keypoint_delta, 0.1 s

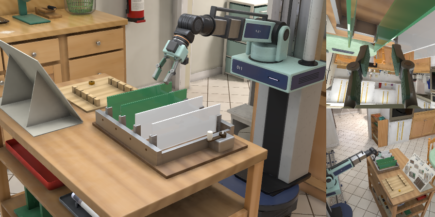R 1 513 1488, -45 74 -51, 83 14 -54, 36. Base. Camera 688, 1 39 92, 100 -1 0

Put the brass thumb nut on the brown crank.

R453501554487493511486507517
